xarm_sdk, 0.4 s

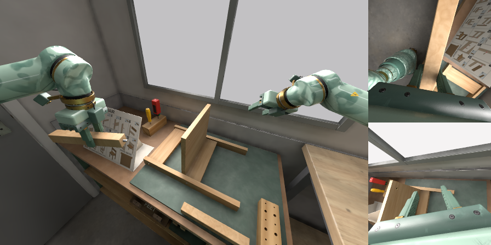R 629 -285 338, 67 17 -72, -5 -96 -27, 56. L 425 304 332, -5 9 -99, 99 -9 -6, 32. Base. Head 3 36. Camera 158 5 608, 80 5 -59, 6 -100 0
right.set_servo_cartesian([629.4, -285.0, 338.4, -159.5, -39.9, -16.4])
right.set_gripper_position(432)
left.set_servo_cartesian([425.3, 304.4, 332.2, -176.8, -5.2, 84.8])
left.set_gripper_position(244)
base.move(0.0, 0.0, 0.0)
head.move(3.4, 36.4)

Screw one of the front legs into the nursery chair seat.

right.set_servo_cartesian([608.9, -261.4, 346.0, -146.2, -52.6, -3.6])
left.set_servo_cartesian([443.5, 257.5, 336.1, -175.5, -1.5, 58.3])
left.set_gripper_position(0)
